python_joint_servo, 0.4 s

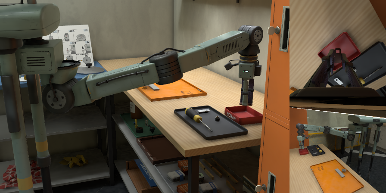R joints 17 105 -89 44 -80 101 -121, 895 74 74, 0 0 -100, -50 -87 0, 19. Torso joints 491. Base. Camera 407 -1175 482, 8 95 -29, 100 -9 -2
arm.servo_j([0.290, 1.829, -1.546, 0.773, -1.405, 1.770, -2.119])
arm.gripper.move(0.019)
torso.move(0.491)
base.move(0.000, 0.000, 0.000)

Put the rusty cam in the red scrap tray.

arm.servo_j([0.297, 1.822, -1.548, 0.785, -1.408, 1.758, -2.112])
arm.gripper.move(0.014)
